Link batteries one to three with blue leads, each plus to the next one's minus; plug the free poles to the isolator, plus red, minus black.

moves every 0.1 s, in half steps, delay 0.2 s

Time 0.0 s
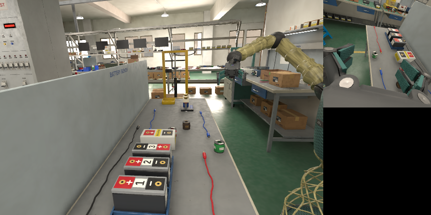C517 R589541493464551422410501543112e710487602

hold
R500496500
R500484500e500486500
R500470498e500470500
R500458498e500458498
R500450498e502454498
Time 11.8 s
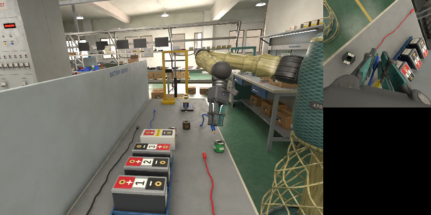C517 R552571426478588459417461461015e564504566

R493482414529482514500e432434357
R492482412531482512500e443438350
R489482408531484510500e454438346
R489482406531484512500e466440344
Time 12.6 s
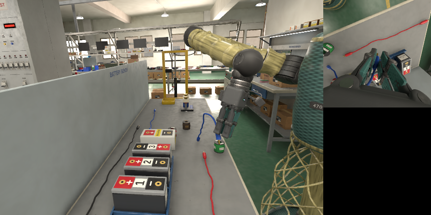C517 R548564387468594494437474427015e543478501

R458486406528490508500e508482360
R447488411528490508500e512492369
R433494422526492507500e514502387
R419498435524494507500e513510403
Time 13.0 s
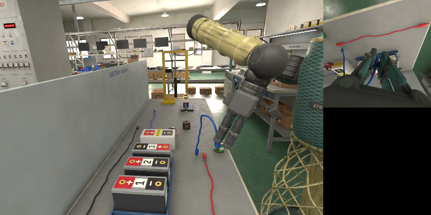C517 R540560366463592513445490417015e545473470

R407502456518496507500e507516433
R399506474509498504500e499522464
R393512495e492526489
R390514512e487526507
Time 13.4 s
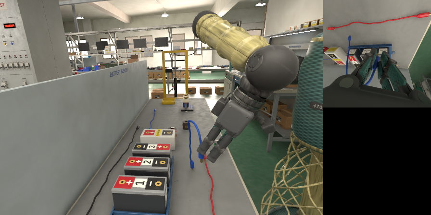C517 R522560353459587527448502415015e546477454

R392516522e485528515
R395518526e485528515
R393520526e484532513
R393522528e486534509
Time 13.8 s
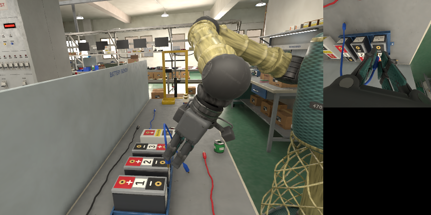C517 R500563355459587527448502415015e543483455

R401526526e487536507
R411526524e488534502
R433530520e490530500
R458532513e492526500
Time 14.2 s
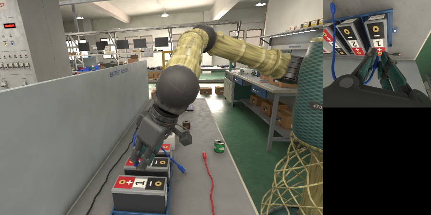C517 R478568359459587527448502415015e541491455

R477526509500498502500
R489512504
hold
R500500502
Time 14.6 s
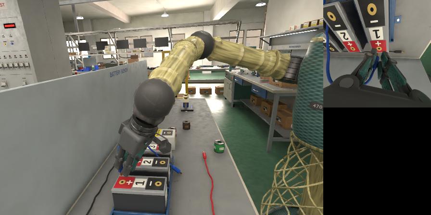C517 R470573361458587526449501414015e540494454

hold
hold
hold
hold
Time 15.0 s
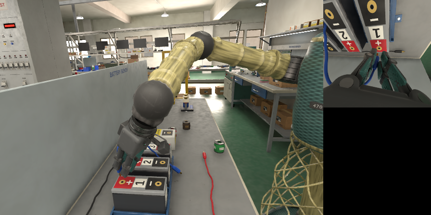C517 R470574362458587526449501414015e540494455

R504510497
R507520494500500498500
R507522494
R502516498
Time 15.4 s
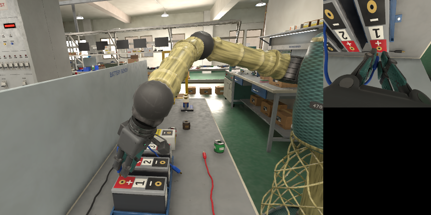C517 R470575361458587526449501414015e540495454

R500516500
R500516500
R500520500e496516501
R500522500
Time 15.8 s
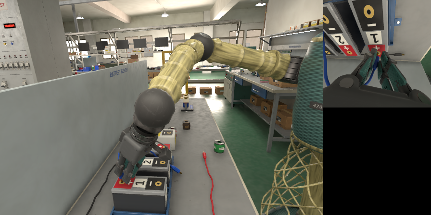C517 R471579361459587526449501414015e539497453

R500532500
R500532500
R500532500
hold
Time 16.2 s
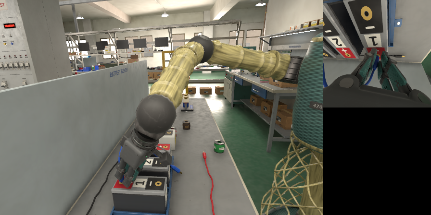C517 R471582361457586527449501414015e539499453

hold
R500508500
R500496500
R500494500
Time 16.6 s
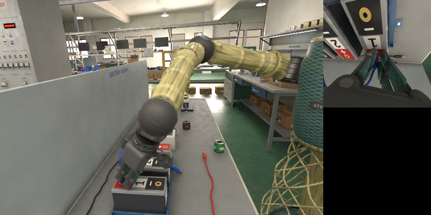C517 R471583361457586527449501414015e539499453

hold
R500494500
hold
R500494500500500500517
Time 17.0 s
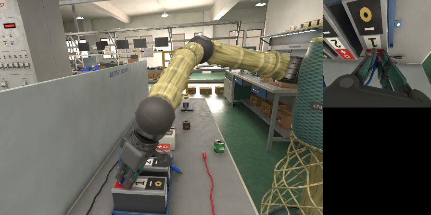C517 R471582361459587526449501414015e539499453

hold
hold
hold
R504498499
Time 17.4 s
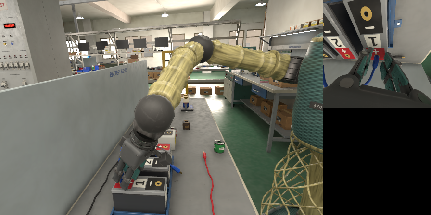C517 R471582361459588526449501414032e539498453

R521478494e501490506
R543456491e504472509
R566448503508490498500e508454519
R580454520515482495500e508448531
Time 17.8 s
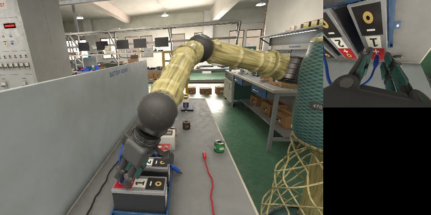C517 R475577360459587526449501414032e540495454

R583470538516476491500e505454544
R580482551516474489500e503460556
R578494560514472487500e501468567
R576500564509472486500e498476580
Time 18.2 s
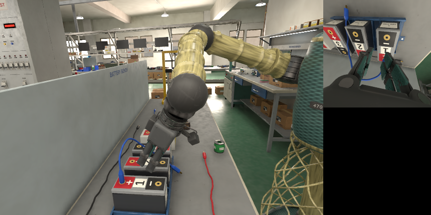C517 R492570367458586528464513408032e541485464

R573508569502474481500e495490593
R568516574496478478500e495500605
R558532576489484476500e494516611
R550544575484488473500e493536618
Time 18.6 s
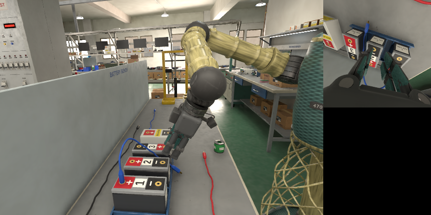C517 R508571381463590522485518403032e540482483

R541556569482494471500e493552616
R531566563480498471500e495562605
R519572545480502473500e496562580
R512574530485502477500e495562556
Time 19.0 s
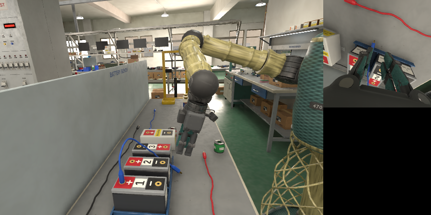C517 R517582396480598508493507400032e539491507

R505558513491502486500e495544526
R501540504e496528509
R502520500
R502510500
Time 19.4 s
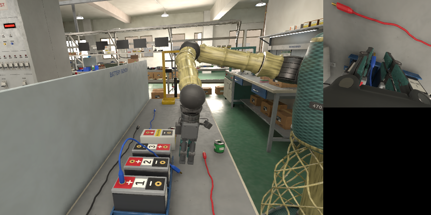C517 R518595400491600501492500400032e538500514

hold
hold
R500500500
hold
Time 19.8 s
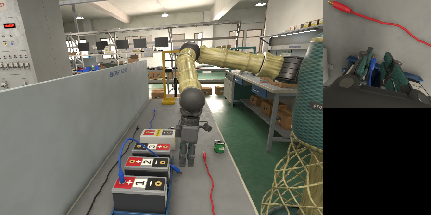C517 R518596400491600501492500400032e538501514

R498502500
R493518504
R485536507
R485544507e494528499
R489542504
R495534503
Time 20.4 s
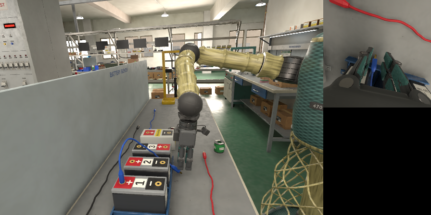C517 R515602401491600501492500400032e537505514

R498520500500500500500
R500510500
hold
hold
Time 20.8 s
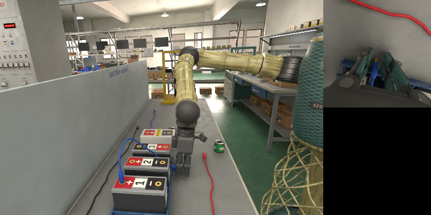C517 R514608402492600501492500400032e537507513

R502500500500500500468
hold
hold
R500498498
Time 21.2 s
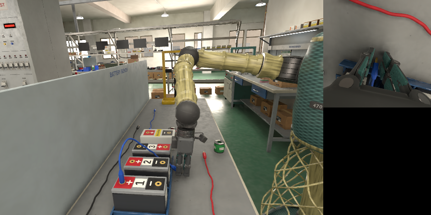C517 R515608402492600501492500400015e537507513

hold
hold
hold
R512488498500496500500
R525478493500492500500
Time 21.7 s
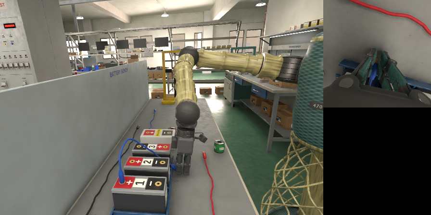C517 R514608402492600501492500400014e537507513

R544486485500484500500e501492494
R557500480500476500500e498502490
R557504480500476500500e498502488
R550500484500482500500e498498488
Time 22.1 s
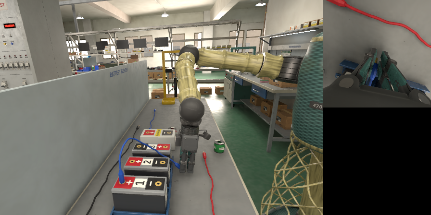C517 R521605400491600500501500400014e537506512

R533504489500490500500
R515510495
R505512497
R504506499
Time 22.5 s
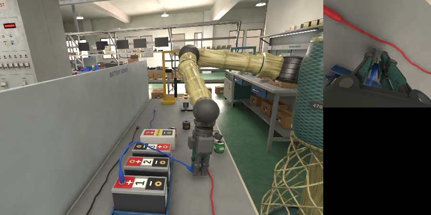C517 R530606397491600499512500401014e536506510

hold
R502500500
hold
hold
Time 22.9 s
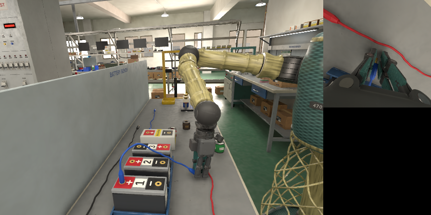C517 R531608397491600499512500401014e536506510

R500500500500500500518
hold
hold
hold
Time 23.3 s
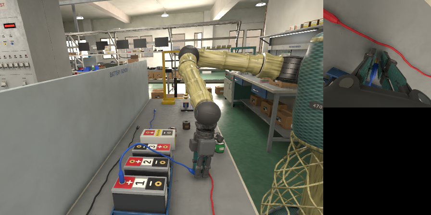C517 R531608397491600499512500401028e536506510

hold
hold
R493492497504498489500
R485484495509494476500
R480480494510494469500e494516481
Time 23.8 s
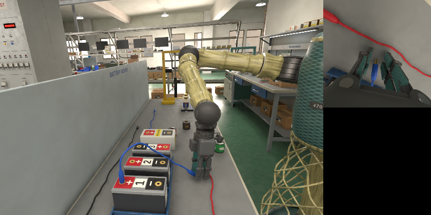C517 R531608397492600499513500401032e536506509

R480480494512494467500
R479484496512494469500
R478486492509494474500
R482498493505496485500
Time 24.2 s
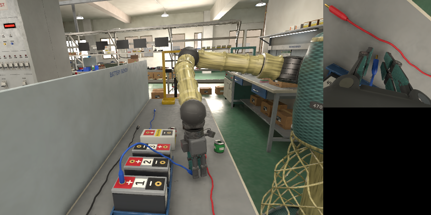C517 R526603396515599508518505402032e535509504

R483506495503498495500
hold
R496502499500500500500
R500500500
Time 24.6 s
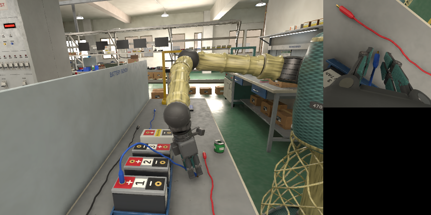C517 R522603394524596512521507402032e534510500

R500500502500500500468
Re500504500
hold
hold
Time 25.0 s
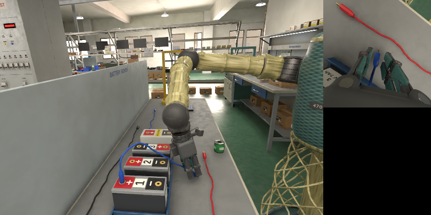C517 R522604395525596512521507402029e534511500

hold
hold
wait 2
R498466500499502506500e504480509
R494436499497502513500e508462521
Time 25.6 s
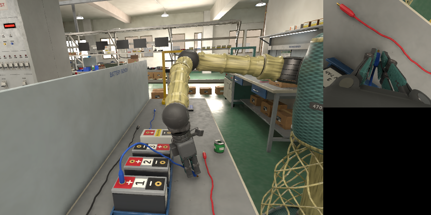C517 R522604395524596512521507402015e534511500

R487422498492502522500e512450528
R482428493492504528500e513448526
R476436491492504532500e514448518
R474446491493504534500
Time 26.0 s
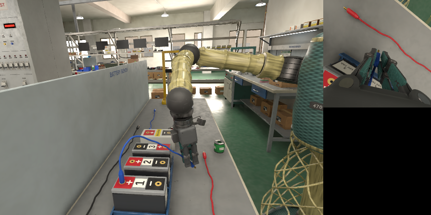C517 R519589394510599507518505402015e536501505

R471452490493504534500
R471454488493504534500
R471458488495506534500e511462496
R469460486497506535500e509468494
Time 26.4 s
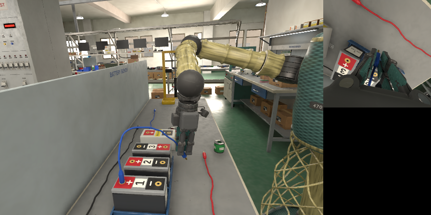C517 R513578392485599501514503401015e539491507

R464460485497506535500
R460462486497506535500
R458474484496506531500
R460492484497506527500e500492478
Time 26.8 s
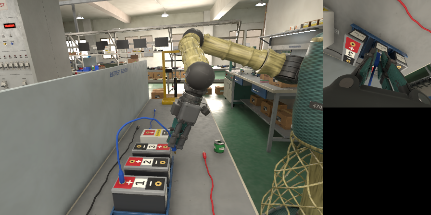C517 R505570389460592500508504400015e541484505

R473510489498504519500
R491524496498502513500
R500520500499502506500
R502510500
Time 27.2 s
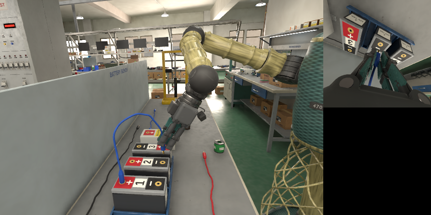C517 R500571387447585500504503400015e541483501

hold
hold
hold
R499514496
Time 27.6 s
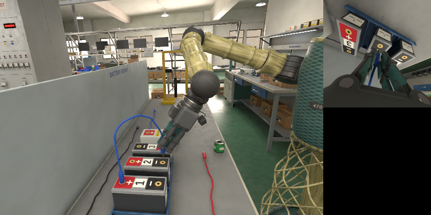C517 R500572387446584500504503400015e541484501

R497526495
R497528496e493518495
R500520500
R500516502
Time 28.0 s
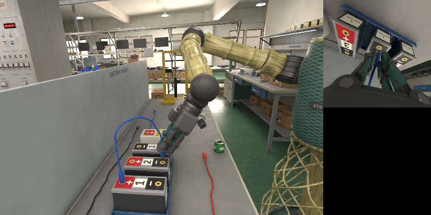C517 R499576386446584500504503400015e540486499

R500516500
R500518500
R502522500
R500528500
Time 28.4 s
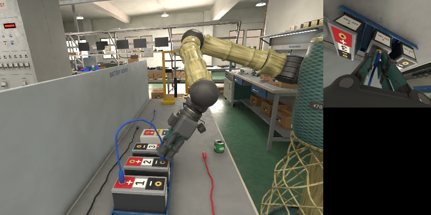C517 R499580386446584500504503400015e539488499

R500532500
R500526500e494520501
hold
hold
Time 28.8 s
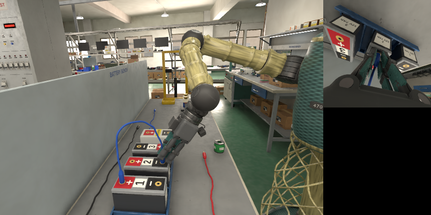C517 R499582386444583500503502400015e539489498

hold
R500510500
R502502500501500496510
R502500500501500496509
hold
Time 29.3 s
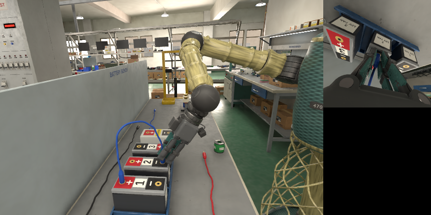C517 R499582386445584500503502400015e539489498

hold
R500494500
R500474500
R500456498
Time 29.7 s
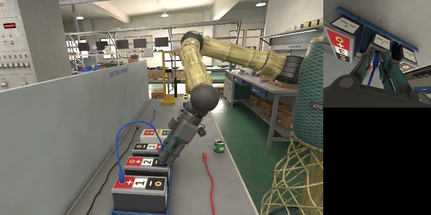C517 R499582386446584500504503400024e539489498

R502466500
R502488500
hold
R500502500500500500476
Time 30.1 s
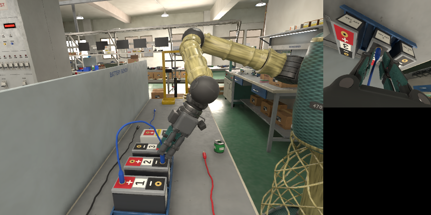C517 R500576386446584500504503400024e540485499

hold
hold
hold
hold
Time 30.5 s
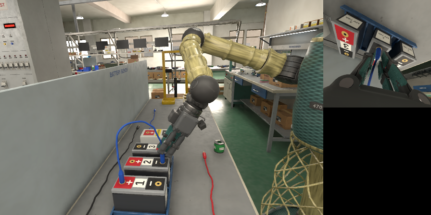C517 R499576386446584500504503400005e540485499

hold
R500514498e496512499
R500530498e491524498
R500540500
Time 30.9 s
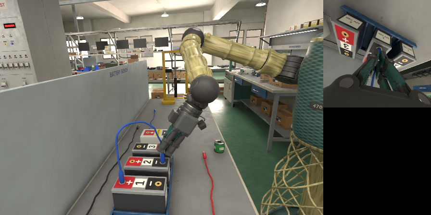C517 R499576386446584500504502400005e540486499

R500550500
R500552500
hold
R498552500
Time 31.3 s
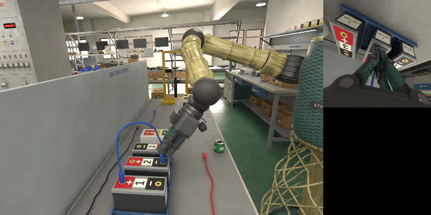C517 R500577386443582500503502400005e539487499

hold
hold
R498526500
R498504500502498489526
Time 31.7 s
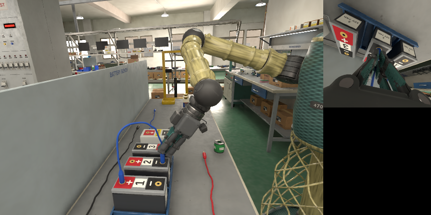C517 R500577386442581500503502400005e539487499

R498500498
R500500498
hold
R506494501e499504506
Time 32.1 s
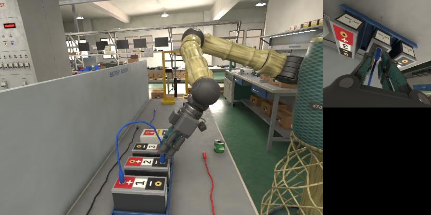C517 R499577386445584500504502400032e540486499

R532480506498500498500e503496516
R559466517495500497500e511480533
R564458542485502495500e518484578
R551466571474504491500e526506627
